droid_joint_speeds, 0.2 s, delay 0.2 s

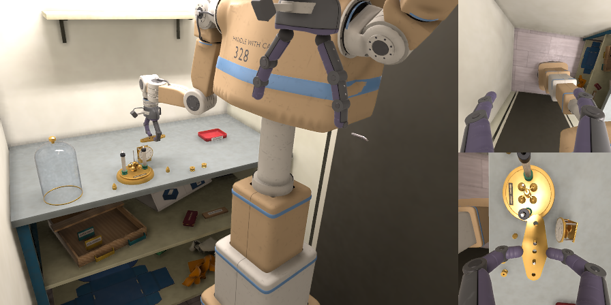R joints -1 7 71 91 26 -99 -3, 84 -602 935, 1 0 -100, -6 -100 0, 33, tips 0 -25 131, 0 25 130. L joints 149 37 -123 109 -84 44 -119, 331 308 1368, 0 0 -100, 0 -100 0, 126, tips 0 75 146, 0 -74 147. Torso joints 733. Base. Camera 706 600 1507, -59 -68 -43, -76 64 4

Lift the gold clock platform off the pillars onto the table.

[0.21, 0.13, 0.61, -0.88, -0.27, 0.79, -0.32, 0.85, 0.000, 0.000, 0.000, 0.000, 0.000, 0.000, 0.00, 0.00, 0.00, 0.00, 0.00, 0.00, 0.00, 0.00, 0.000, 0.000, 0.000, 0.000, 0.000, 0.000, 0.000, 0.000, 0.000, 0.00]
